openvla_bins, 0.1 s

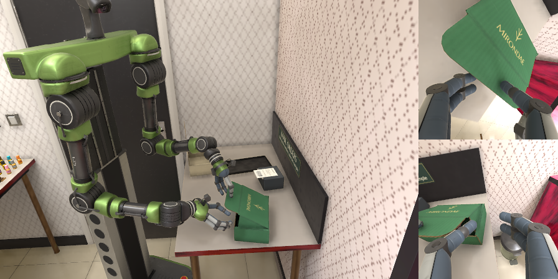R 71 311 1091, 92 35 15, -4 49 -87, 39, tips 0 -29 145, 12 27 146, -12 28 147. L 80 236 1238, 27 94 22, 46 8 -88, 40, tips 0 30 145, 12 -28 146, -12 -28 146. Base. Camera 1797, -6 -89 -45

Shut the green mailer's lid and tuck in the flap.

146 120 135 124 120 141 80 128 128 128 128 128 128 128 128 128 126 134 131 128 128 128 80 128 128 128 128 128 128 128 128 128 128 128 128
